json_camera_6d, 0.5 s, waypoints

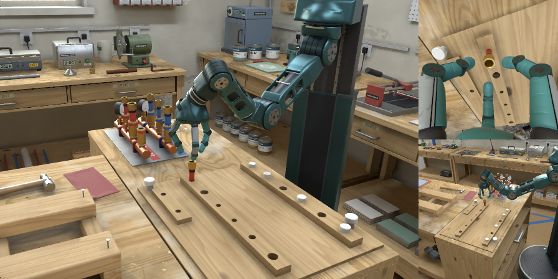R -51 32 1180, -3 93 37, 95 14 -28, 50, tips 0 -33 152, 29 17 153, -29 17 152. Base. Camera 594, 3 -93 -37
{"arm": {"position": [-0.051, 0.032, 1.180], "rotation": [0.313, -0.345, 0.885, 0.949, 0.145, -0.279], "gripper": 0.050, "thumb": [0.000, -0.033, 0.152], "index": [0.029, 0.017, 0.153], "middle": [-0.029, 0.017, 0.152]}, "base": [0.000, 0.000, 0.000]}

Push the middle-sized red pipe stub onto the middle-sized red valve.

{"arm": {"position": [-0.051, 0.067, 1.194], "rotation": [0.312, -0.345, 0.885, 0.950, 0.145, -0.278], "gripper": 0.034, "thumb": [0.000, -0.023, 0.152], "index": [0.021, 0.013, 0.152], "middle": [-0.022, 0.013, 0.152]}, "base": [0.000, 0.000, 0.000]}
